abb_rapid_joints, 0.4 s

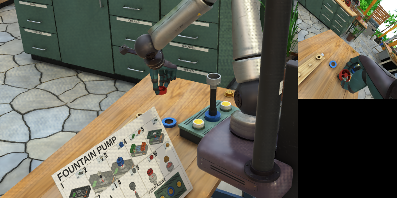R joints 33 31 49 116 110 -66 -50, 472 -57 236, 0 -1 -100, 28 -96 0, 34, tips 15 21 124, 24 70 125, 7 71 125, -9 36 63, -20 38 57. Torso joints 741. Base. Camera -495 982 1017, 61 -61 -50, -73 -68 -4
MoveAbsJ [33.0,30.5,49.0,115.5,109.8,-66.5,-50.4], vmax, fine, tool0;
g_MoveTo 34.4;
Set_thumb [15.1,21.3,124.3];
Set_index [24.0,70.3,125.4];
Set_middle [6.7,71.1,125.2];
Set_ring [-9.3,36.3,63.3];
Set_little [-20.4,38.2,57.0];
Set_torso [741.4];
Set_base [0.0,0.0,0.0];

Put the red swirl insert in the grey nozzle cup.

MoveAbsJ [53.3,16.4,49.3,123.3,112.6,-51.1,-68.5], vmax, fine, tool0;
g_MoveTo 19.8;
Set_thumb [17.1,39.1,120.4];
Set_index [22.7,60.8,123.4];
Set_middle [6.3,61.6,122.2];
Set_ring [-9.5,36.2,63.3];
Set_little [-19.9,38.3,57.1];
Set_base [0.0,0.1,0.0];
